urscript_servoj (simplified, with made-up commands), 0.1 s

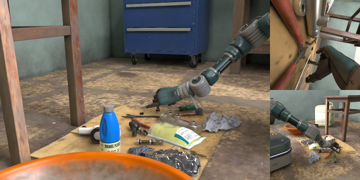R joints 48 42 -91 68 -28 -43 52, 656 -322 42, 50 -69 -52, 82 57 3, 68, tips 15 -10 123, 15 103 124, 6 43 74, -10 40 66, -21 39 59. Torso joints 33. Camera 494 936 424, 21 -95 -24, -98 -21 -2
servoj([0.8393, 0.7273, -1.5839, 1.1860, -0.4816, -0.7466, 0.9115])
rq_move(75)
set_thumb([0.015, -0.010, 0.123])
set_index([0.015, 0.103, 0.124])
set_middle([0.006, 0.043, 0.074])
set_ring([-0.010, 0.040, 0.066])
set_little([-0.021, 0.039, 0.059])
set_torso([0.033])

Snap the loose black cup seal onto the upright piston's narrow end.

servoj([0.8513, 0.7473, -1.5814, 1.2241, -0.4565, -0.7576, 0.8831])
rq_move(128)
set_thumb([0.015, 0.005, 0.121])
set_index([0.015, 0.091, 0.125])
set_middle([0.007, 0.043, 0.074])
